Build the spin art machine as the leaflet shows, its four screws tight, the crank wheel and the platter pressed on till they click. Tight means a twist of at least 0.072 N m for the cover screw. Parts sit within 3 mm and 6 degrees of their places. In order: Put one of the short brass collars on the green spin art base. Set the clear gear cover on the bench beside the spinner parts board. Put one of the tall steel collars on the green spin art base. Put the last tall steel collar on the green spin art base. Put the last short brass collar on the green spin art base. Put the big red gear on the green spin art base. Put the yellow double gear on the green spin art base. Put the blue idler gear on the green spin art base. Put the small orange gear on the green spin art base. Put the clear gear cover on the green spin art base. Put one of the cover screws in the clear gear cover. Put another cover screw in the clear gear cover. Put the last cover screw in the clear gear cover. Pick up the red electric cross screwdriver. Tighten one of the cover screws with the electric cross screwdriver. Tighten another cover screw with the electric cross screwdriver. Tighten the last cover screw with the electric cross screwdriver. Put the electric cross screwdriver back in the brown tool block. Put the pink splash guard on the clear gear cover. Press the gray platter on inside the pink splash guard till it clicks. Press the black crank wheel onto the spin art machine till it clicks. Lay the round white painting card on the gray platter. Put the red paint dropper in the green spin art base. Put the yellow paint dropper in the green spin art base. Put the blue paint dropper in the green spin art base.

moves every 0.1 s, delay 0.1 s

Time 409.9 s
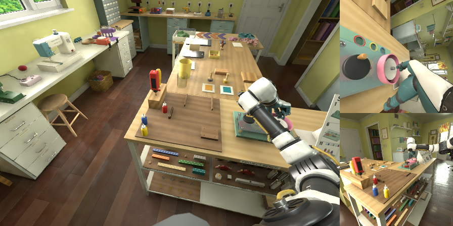C543 R622623363530587460580500560096t515489623i524603625m506604625r490540566l478539559e598597289 E477542

R461485513502491504500t500513500i500488500m500487500
R452493516502489505500t500513500i500488500m500488500
R447497518502489505500t500513500i500489500m500488500
R448498518502489506500t500513500i500488500m500488500
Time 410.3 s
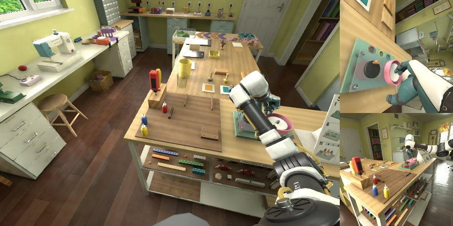C543 R608619369529590466572503569064t515507624i523584625m506586625r490540566l478539559e589603294 E477542

R448499518503488506500t500511500i500495500m500489500
R449498517503488506500t500503500i500495500m500495500
R448498517503489506500t500502500i500497500m500496500
R448498518503489506500t500499500i500499500m500499500
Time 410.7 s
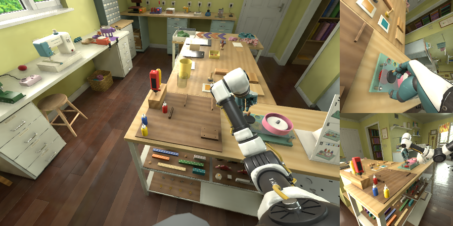C543 R587619377526593474560506580039t515520624i523574626m506573625r490540566l478539559e572610301 E477542

R448498518503489506500t500508499i500496499m500496499r500500499
R449498517502489505500t500503500i500499500m500499500r500500501
R449498517502488505500t500507499i500495499m500496499r500500499
R450498517503488506500t500498500i500501500m500501500r500500501
